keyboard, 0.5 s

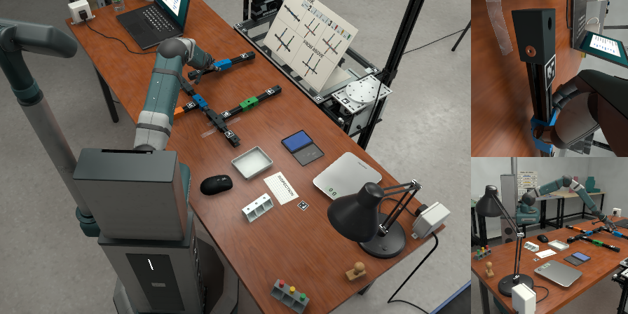R -84 1231 1466, 61 72 34, -54 5 84, 24, tips 14 27 124, 20 66 125, 4 66 125. Base. Camera 1277, 0 79 61, 100 0 0

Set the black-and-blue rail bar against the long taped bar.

> a5 f22 s3 x15
